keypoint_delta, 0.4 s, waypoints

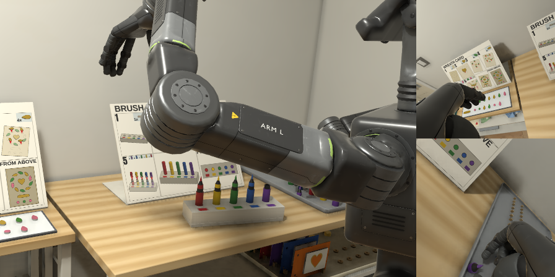R 332 494 1437, 9 99 5, -55 1 84, 14, tips 15 26 124, 15 67 126, 7 43 74, -10 40 66, -21 39 60. L -132 127 977, 0 100 0, 81 0 -58, 96, tips 15 12 123, 21 -106 124, 4 -106 125, -13 -107 122, -28 -104 102. Base. Camera 543, 2 25 97, 100 -8 0

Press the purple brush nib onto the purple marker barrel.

R499524501497500505504500494t500504500i501494500m500500500r500500500l500500500 L500499500 B500500500
